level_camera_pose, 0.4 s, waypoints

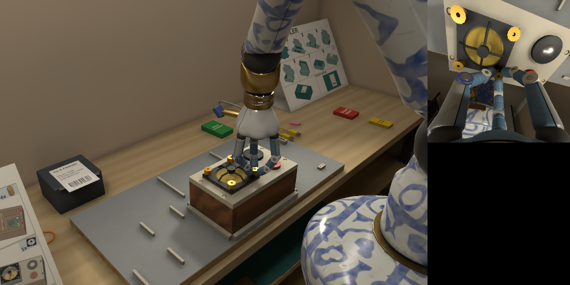R 88 444 681, 1 100 0, 86 -1 50, 12, tips 0 -14 147, 12 7 147, -12 7 146. Base. Camera 584, 0 49 87, 100 0 0
R522611420501600500586499550012t500500500i500500500m500500500 B500500500

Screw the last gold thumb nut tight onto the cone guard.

R522611420501600500595499469000t500512495i485493492m513493493
